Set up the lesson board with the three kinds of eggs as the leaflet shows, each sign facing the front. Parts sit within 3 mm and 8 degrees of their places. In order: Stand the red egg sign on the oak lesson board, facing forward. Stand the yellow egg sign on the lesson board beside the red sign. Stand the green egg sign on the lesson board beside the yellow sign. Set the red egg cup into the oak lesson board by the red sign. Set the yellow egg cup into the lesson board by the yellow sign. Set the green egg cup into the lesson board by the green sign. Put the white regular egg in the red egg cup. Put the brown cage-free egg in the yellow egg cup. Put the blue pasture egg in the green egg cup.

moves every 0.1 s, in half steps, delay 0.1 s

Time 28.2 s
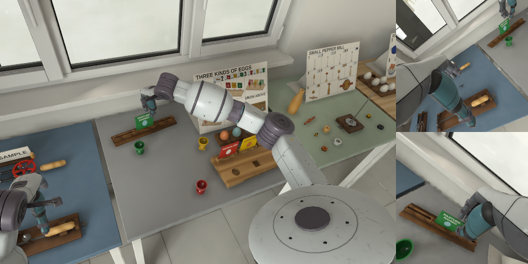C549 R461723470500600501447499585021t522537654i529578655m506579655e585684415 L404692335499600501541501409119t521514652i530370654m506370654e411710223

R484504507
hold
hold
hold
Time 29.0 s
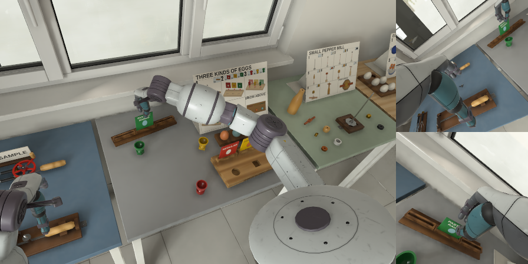C549 R458726470499600503447497585018t522539654i529577655m506577655e583686414 L405691335499600501541501409119t521514652i530370654m506370654e412710223

R500540498t500506500i500494500m500494500
R500526500t500506500i500495500m500494500
Rt500506499i500494499m500493499
Rt500501499i500496500m500498499
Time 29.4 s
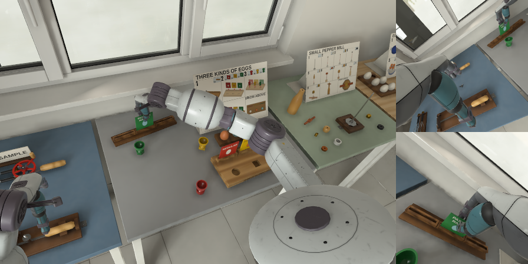C549 R458734470499600503446497584002t522547654i529569655m506569656e584690414 L405691335499600501541501409119t521514652i530370654m506370654e412710223

Rt500507497i500496498m500497498
Rt501515495i500493497m500496497
Rt502520493i500490496m500494497
Rt502518494
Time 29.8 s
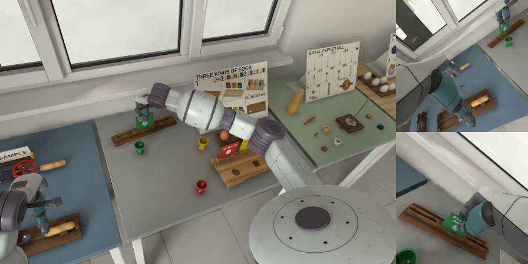C549 R458734470499600503446497584000t522547653i530568654m506568655e584690414 L405691335499600501541501409119t521514652i530370654m506370654e412710223

R500500500
R500498500
R500482500i499490496e498482502
R500464502
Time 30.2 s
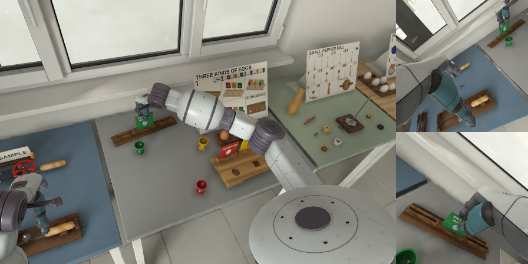C549 R458734470499600503447497584000t522549653i530567655m505568655e584690414 L405691335499600501541501409119t521514652i530370654m506370654e412710223

R502450502502500502500
R506452500502500502500
R514456500502500502500
R524462497502500502500
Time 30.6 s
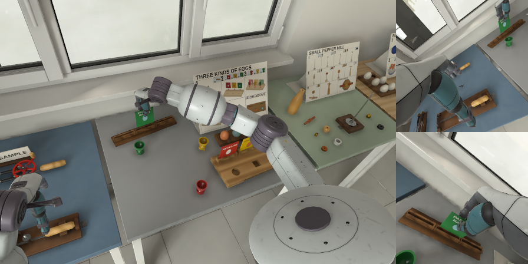C549 R459723471498600504447495584000t522549653i529568654m505568655e585685415 L405691335499600501541501409119t521514652i530370654m506370654e412710223

R538468497502498502500
R550472496502498502500
R562476496e568492514
R574480496e576492514
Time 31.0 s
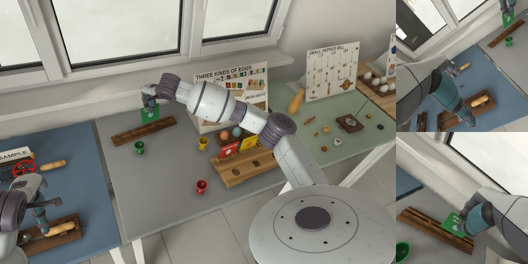C549 R469718470496600506446493584000t522549653i529568654m505568655e596684417 L405691335499600501541501409119t521514652i530370654m506370654e412711223

R590484495e588492513
R604488493500500498500
R614490492
R618492492
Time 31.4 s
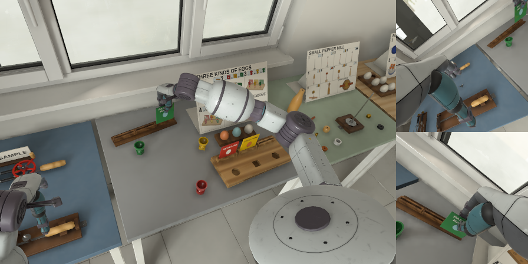C549 R488715468496600507446492584000t522549653i529568654m505568654e616684419 L405691335499600501541501409119t521514652i530370654m506370654e412711223

R618494494498502496500e610500494
R616494494e606494491
R616494494500502496500e604490487
R618494494
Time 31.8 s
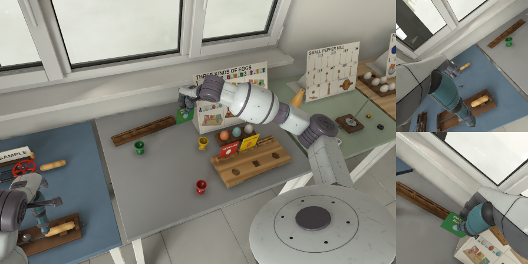C549 R509713467497600507447493584000t522549653i529568654m505568654e633684418 L405691335499600501541501409119t521514652i530370654m506370654e412711223

R618494496500502496500
R618496498
R616498498500502496500e601494467
R618498496500504496500e603492461
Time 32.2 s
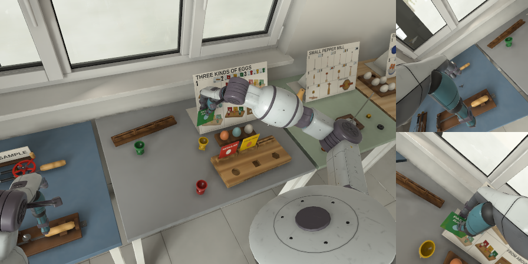C549 R536712466499600508448493585000t522549653i529568654m505568654e660684412 L405691335499600501541501409119t521514652i530370654m506370654e412711223

R618500494500504496500e599492457
R616502494500504498500e598496451
R616508496502504496500e596496447
R616510494502504496500
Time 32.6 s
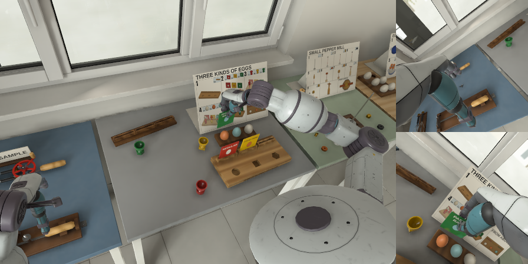C549 R560713465501600510450492586000t522549653i529568654m505568654e680683402 L405691335499600501541501409119t521514652i530370654m506370654e412711223

R616512492500504496500
R612512490500504496500
R604514489500504496500
R594518487502504496500
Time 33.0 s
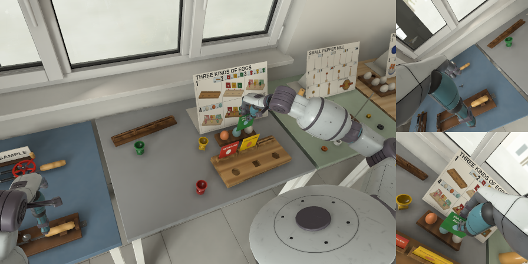C549 R580715464504599510452493587000t522549653i529568654m505568654e694683393 L405691335499600501541501409119t521514652i530370654m506370654e412711223

R584516485502504496500
R577518481500502494500
R581520471
R581524463500502496500
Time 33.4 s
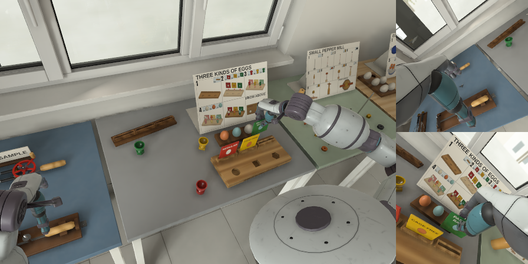C549 R597718460507599511453493588000t522549653i529568654m505568654e707682381 L405691335499600501541501409119t521514652i530370654m506370654e412711223

R557518472500502496500
R522508487
hold
hold
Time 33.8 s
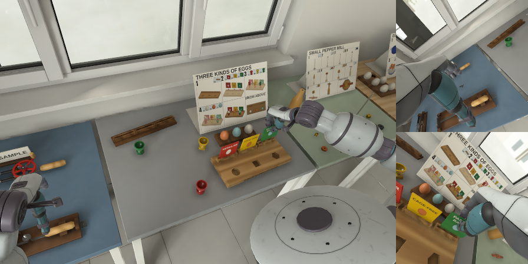C549 R607721456508599512454493589000t522549653i529568654m505568654e715680370 L405691335499600501541501409119t521514652i530370654m506370654e412710223

hold
R502500500498498500500
R502506502498496502500
R500510504498494504500
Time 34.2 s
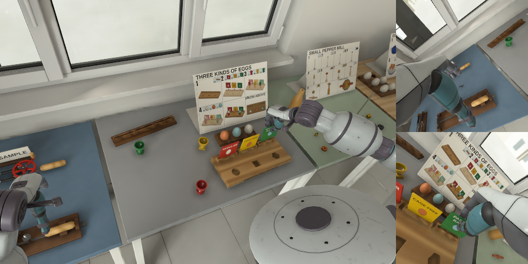C549 R607722456508599510453494588000t522549653i529568654m505568654e715680371 L405691335499600501541501409119t521514652i530370654m506370654e412710223

R500512502t501516494i500489495
R500510500
R500510500500500502500
R500508500498500504500
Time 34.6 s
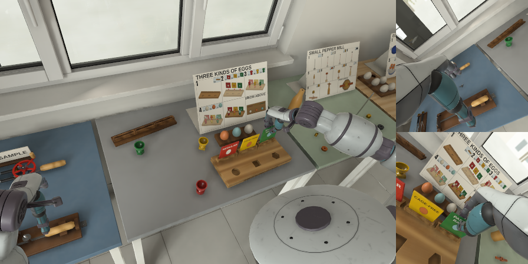C549 R607724456506599510451494587000t521549653i529568654m505568654e716680370 L405691335499600501541501409119t521514652i530370654m506370654e412710223

R500506502496500506500
R502504502496500510500
R504504502496500510500
R508506502494500510500
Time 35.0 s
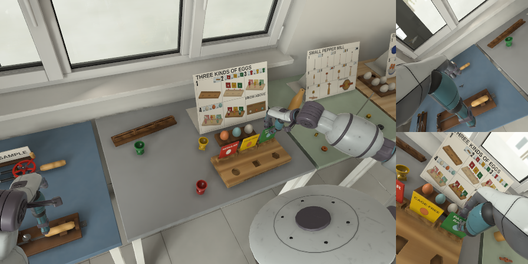C549 R607725456501600508452494587000t521549653i529568654m505568654e717680368 L405691335499600501541501409119t521514652i530370654m506370654e412710223

R506508504496500508500
R506510504498500506500
R504512502498500504500
R506512502
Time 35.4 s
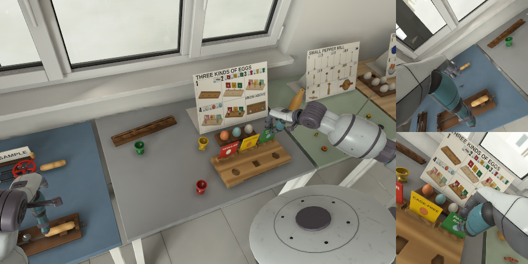C549 R608727457496600505452493588000t521549653i529568654m505567654e718680366 L405691335499600501541501409119t521514652i530370654m506370654e412710223

R504512502
R502512502
R500512500
hold
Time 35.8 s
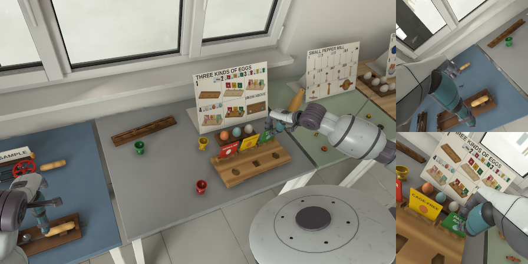C549 R608730457496600505452494588000t521549653i529568654m505568654e718680366 L405691335499600501541501409119t521514652i530370654m506370654e412710223

R500500500
hold
hold
hold
hold
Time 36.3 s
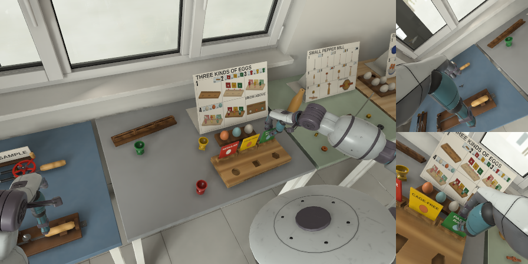C549 R608730457496600505452494588000t521549653i530568654m505568655e718680366 L405691335499600501541501409119t521514652i530370654m506370654e412710223

hold
Ri500490496
Rt500507498i500495498m501497499
Rt500499500i499500500m500500501
Ri500501500m500501500
hold
Rt500500499i500501500m500501499
Rt500499500i500501500m500502500
Rt500495500i500506500m500506500
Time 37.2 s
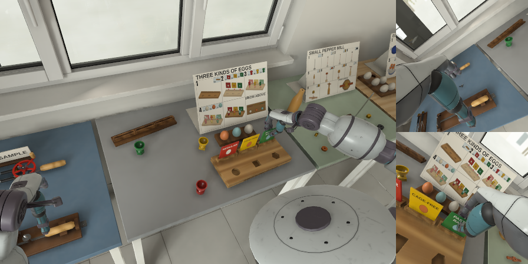C549 R608730457496600505452494588003t521546653i529570654m505569655e718680366 L405691335499600501541501409119t521514652i530370654m506370654e412710223

Rt500490500i500509500m500509500
Rt500488500i500512500m500511500
Rt500488500i500512500m500511500
Rt500489500i500512500m500511500
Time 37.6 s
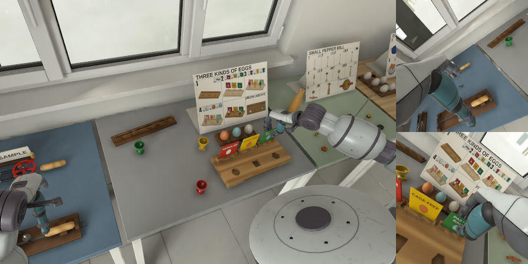C549 R608730457496600505452494588020t521538653i529578654m505578655e718680366 L405691335499600501541501409119t521514652i530370654m506370654e412710223

Rt500489501i500511501m501511500
Rt500489500i500511500m501511500
Rt500490500i500509500m500510500
hold
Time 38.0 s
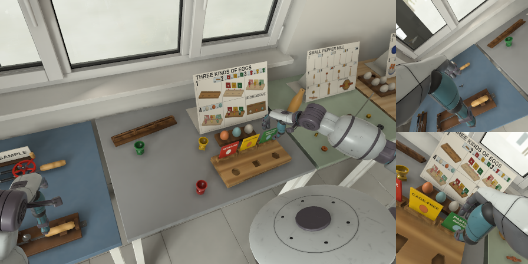C549 R608730457496600505452494588048t521524653i529593655m506592655e718680366 L405691335499600501541501409119t521514652i530370654m506370654e412710223

Rm500503500
hold
hold
R500488500
R500468500
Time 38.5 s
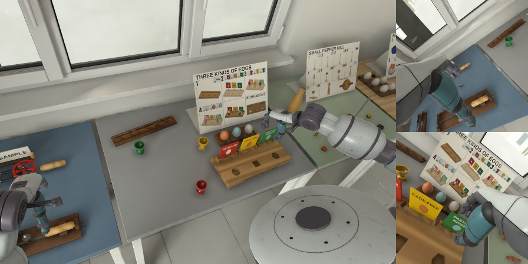C549 R608730457496600505452494588060t521518653i529598654m506598655e718680366 L405691335499600501541501409119t521514652i530370654m506370654e412710223

R500450498500498500500
R498448498500494500500
R494456494500490498500
R486464488500488498500
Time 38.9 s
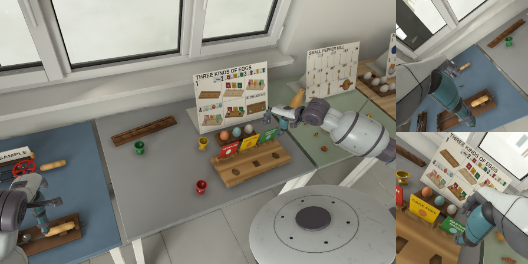C549 R608720457496600505450493586060t521518653i529598654m506598655e718679366 L405691335499600501541501409119t521514652i530370654m506370654e412710223

R477472479500486498500
R467478471500484498500
R457486459500482498500
R444492448498480498500
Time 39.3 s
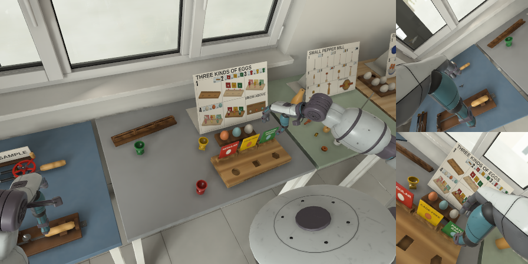C549 R603715452497600505441494580060t521518653i529598654m506598655e716679368 L405691335499600501541501409119t521514652i530370654m506370654e412710223

R432498436498476498500
R422500428498472498500
R419504423496472498500e473504535
R417506421496472498500
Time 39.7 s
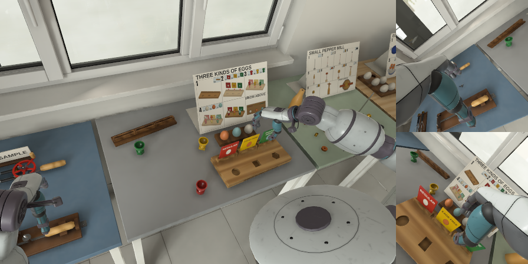C549 R589714439498600504428495569060t521518653i529598654m506598655e712680374 L405691335499600501541501409119t521514652i530370654m506370654e412710223

R417506421496472500500
R417508423496472500500
R420510427496472500500
R422514432496472498500e452512550
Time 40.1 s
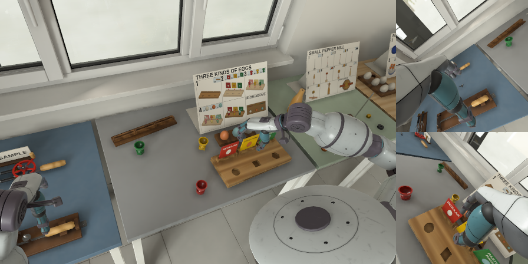C549 R572716423498600502416498554060t521518653i529598654m506598655e704683383 L405691335499600501541501409119t521514652i530370654m506370654e412710223

R422522438496474498500e444512552
R420526441496474498500
R416534439496472500500
R412538439498472500500
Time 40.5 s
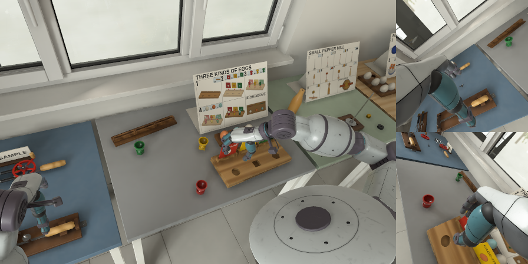C549 R558719411500600499408500539060t521518653i529598654m506598655e695685392 L405691335499600501541501409119t521514652i530370654m506370654e412710223

R412542441498472500500e418530553
R414544439500474500500e418528549
R420544441500474500500
R426540442502476502500
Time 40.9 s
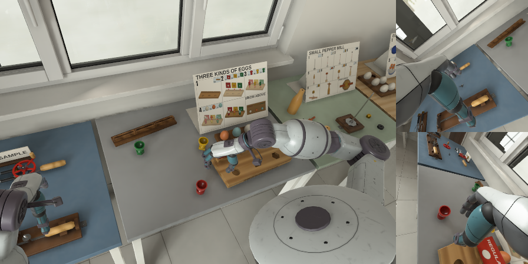C549 R538729397501600499402501519060t521518653i529598654m506598655e674693405 L405691335499600501541501409119t521514652i530370654m506370654e411710223

R440532454502480502500
R459522465500486502500
R477514481500492502500
R492506492
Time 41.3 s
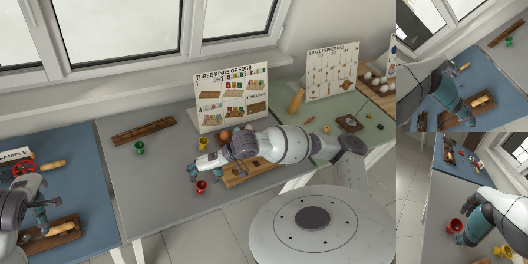C549 R528735389501600499400501506060t521518653i529598654m506598655e665697408 L404691335499600501541501409119t521514652i530370654m506370654e411710223

hold
hold
hold
R502520502t500503500i500498500m500498500
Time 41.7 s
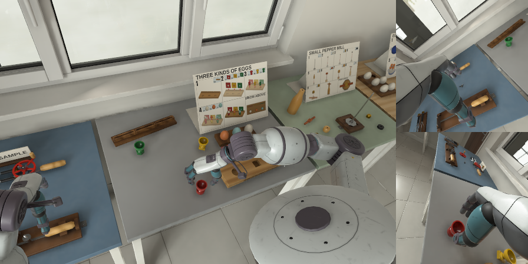C549 R527735388500600500400500505060t521518653i529598654m506598655e664698408 L405691335499600501541501409119t521514652i530370654m506370654e412710223

R504538504t500506500i500495500m500495500
R504544504m500495500e510514492
R502534504t500504500i500495500m500495500
R500520502t500504500i500495500m500495500
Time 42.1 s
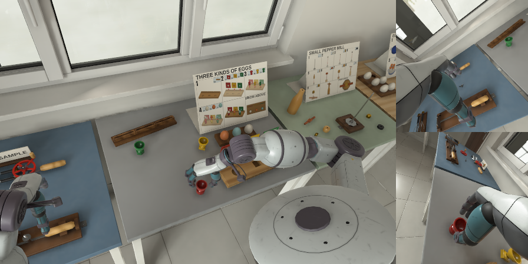C549 R527741389500600499400500505051t521523653i529594654m506594655e665701407 L405691335499600501541501409119t521514652i530370654m506370654e412710223

R500510500i500495500m500495500
Rt500503500i500495500m500495500
Rt500504500i500495500m500495500
Rt500499500i501500500m500498500
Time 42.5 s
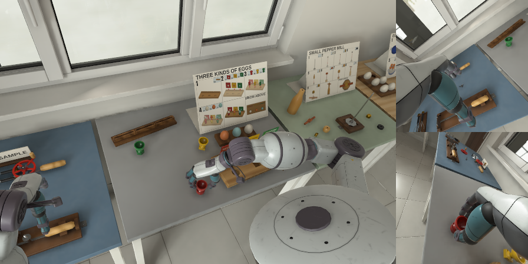C549 R527744389500600499400500505042t521526653i529589655m506588655e666702407 L405691335499600501541501409119t521514652i530370654m506370654e412710223

Rt501509499i500495499m500498499
Rt501519496i500489498m500495498
Rt502527493i500484496m500492497
Rt502524494
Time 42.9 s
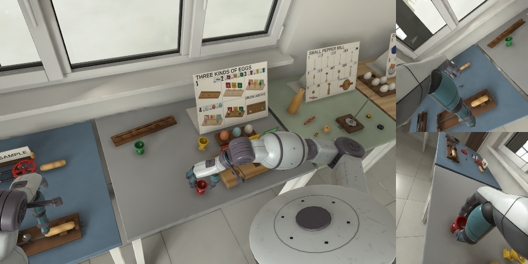C549 R527744389500600499400500505039t522528653i530587655m506587655e666702407 L405691335499600501541501409119t521514652i530370654m506370654e412710223

R500498500t502525494i499483496m501489497
R502486502
R506470504
R512464508
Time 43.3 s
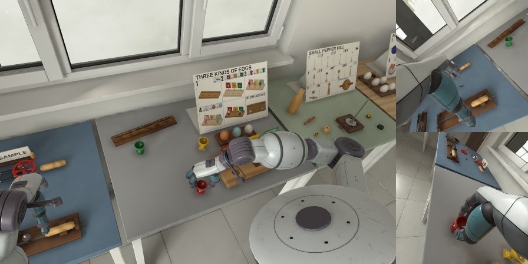C549 R528743389500600499400500505038t522529653i530586654m506586655e666701407 L405691335499600501541501409119t521514652i530370654m506370654e412710223

R522466511
R533470517
R543474523
R555478530
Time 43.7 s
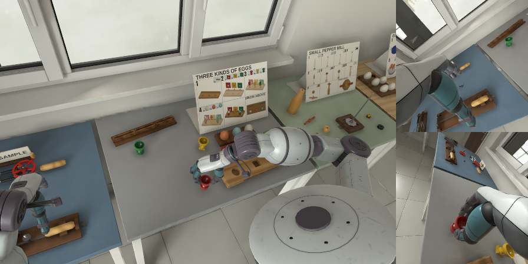C549 R533735392500600500400500505038t522529653i530586655m506586655e672697405 L405691335499600501541501409119t521514652i530370654m506370654e412711223

R565480536e569472466
R577484544e577470457
R586488547e582474449
R588494549e578482445
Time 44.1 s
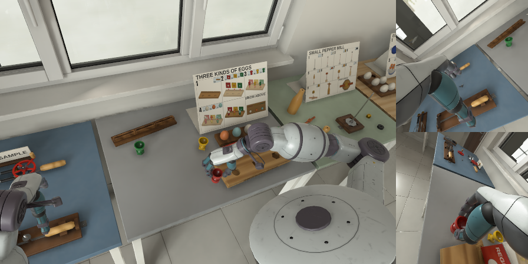C549 R547732399500600500400500505038t522529653i530586655m506586655e688691396 L405691335499600501541501409119t521514652i530370654m506370654e412711223

R584496547500500498500e570482448
R571502540e555484456
R555506530e543488465
R537514521
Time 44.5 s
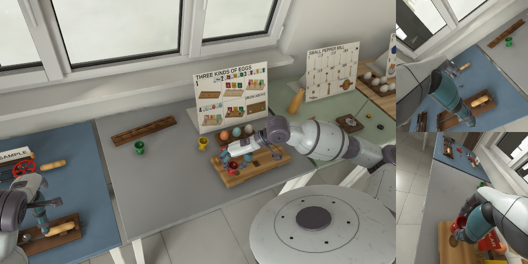C549 R563731408500600500400500505038t522529653i530586655m506586655e700688387 L405691335499600501541501409119t521514652i530370654m506370654e412711223

R522516513
R510512508
hold
R500500500
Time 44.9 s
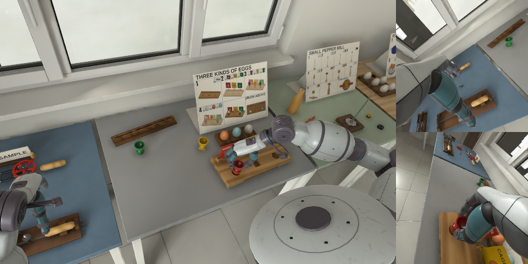C549 R567734411500600499400500505038t522529653i530586655m506586655e702688385 L405691335499600501541501409119t521514652i530370654m506370654e412710223

hold
hold
R500502500
R502506502498500502500
R502508502
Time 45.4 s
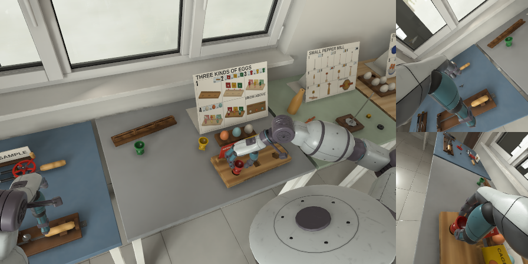C549 R567735411500600499400500505038t522529653i530586655m506586655e702688384 L405691335499600501541501409119t521514652i530370654m506370654e412710223

R502510502
R500510500
R500508500
R500506500
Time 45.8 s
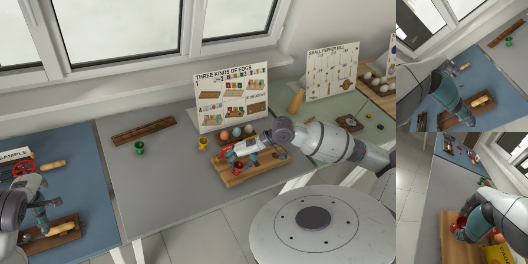C549 R567737411499600499400499505038t522529653i530586655m506586655e703689384 L405691335499600501541501409119t521514652i530370654m506370654e412710223

R500506500
R500508500
R500510502
R500510500
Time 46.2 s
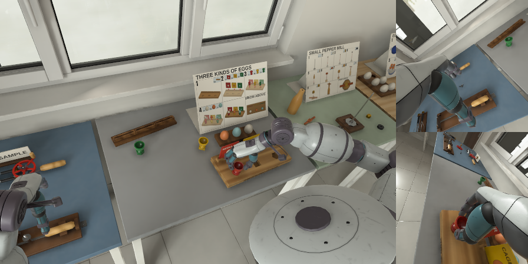C549 R567738411499600499400499505038t522529653i530586655m506586655e703689384 L405691335499600501541501409119t521514652i530370654m506370654e412710223

R500512500
R500510500t501525494
hold
R500500500
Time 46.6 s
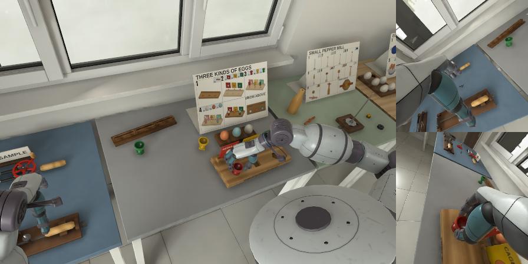C549 R567739411499600499400499505038t522528653i530586655m506586655e703690384 L405691335499600501541501409119t521514652i530370654m506370654e412710223

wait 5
Rt500518496i499489497m500493498
Rt500505499i500497499m500498499
Rt500499500i500501500m500501500
hold
Rt500499500i500501500m500501500
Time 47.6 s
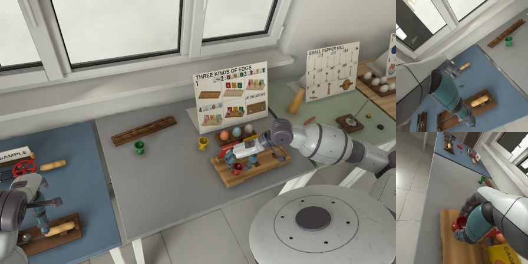C549 R567739411499600499400499505042t522526653i530588655m506588655e702690384 L405691335499600501541501409119t521514652i530370654m506370654e412710223

Rm500501500
Rt500497500i500503500m500503500
Rt500493500i500507500m501508500
Rt500491500i500511500m500510500
Rt500494500i500508500
Ri500503500
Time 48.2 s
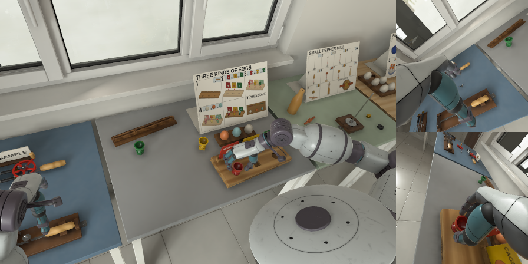C549 R567739411499600499400499505058t522519653i530597655m506597655e702690384 L405691335499600501541501409119t521514652i530370654m506370654e412710223

hold
R500496500
R500478500500502500500
R500456500500504500500
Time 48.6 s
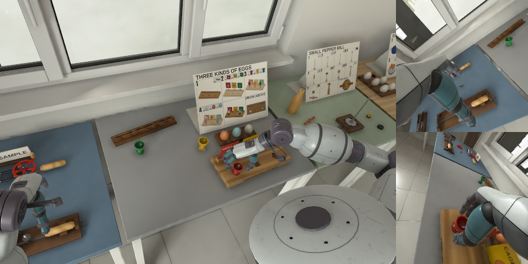C549 R567739411499600499400499505061t522517653i530598655m506599655e702690384 L405691335499600501541501409119t521514652i530370654m506370654e412710223

R498438502502510500500
R494434504502516502500m500499500
R488438508502518502500
R482444515502518502500
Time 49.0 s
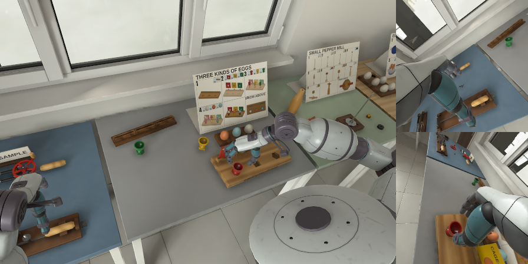C549 R566727412499600500401499513061t522517653i530598655m506599655e702687384 L405691335499600501541501409119t521514652i530370654m506370654e412710223

R477452521502518500500
R473460525500516500500
R469468533500516500500e471490529
R463474539502518502500
